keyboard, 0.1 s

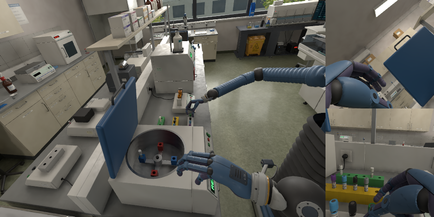R 127 805 977, -47 69 -55, -87 -28 40, 18, tips 16 17 145, 15 64 142, 6 36 80, -9 31 70. L 33 421 247, -70 64 31, 59 77 -26, 57, tips 15 -6 144, 23 -77 142, 6 -77 142, -10 -78 138. Camera 1769, -7 59 80, 99 12 0

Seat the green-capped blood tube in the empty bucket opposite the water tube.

R> x1 L> x1
